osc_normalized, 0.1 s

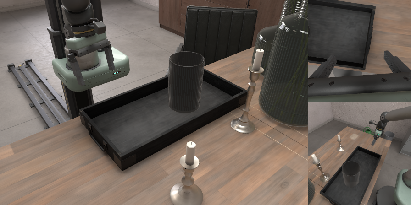R 470 -124 252, 20 5 -98, 22 -98 0, 110. Camera 1159 -415 648, -66 49 -57, 60 80 -1

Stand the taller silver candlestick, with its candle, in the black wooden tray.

[0.084, 0.134, -0.017, 0.026, -0.077, 0.090, -1.00]
